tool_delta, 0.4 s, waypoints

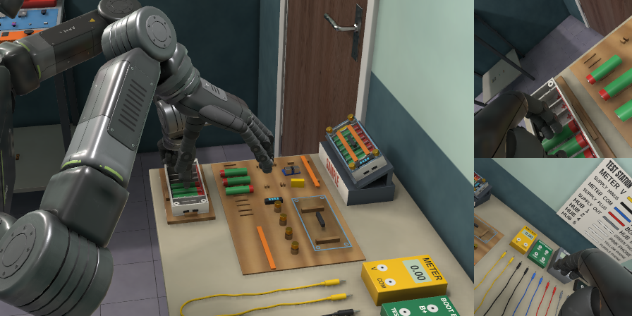R -20 498 810, 0 100 0, 98 0 19, 96, tips 15 -12 123, 21 106 124, 4 106 125, -13 107 122, -28 104 102. L -110 807 1237, 2 99 -13, 16 -13 -98, 21, tips 15 -29 124, 24 -65 125, 7 -65 125, -10 -40 59, -21 -39 53. Base. Camera 856, 0 52 85, 100 0 0

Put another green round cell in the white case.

R500500500 L500503507500500500501t500500500i500500500m500500500r500500505l500500504 B500500500
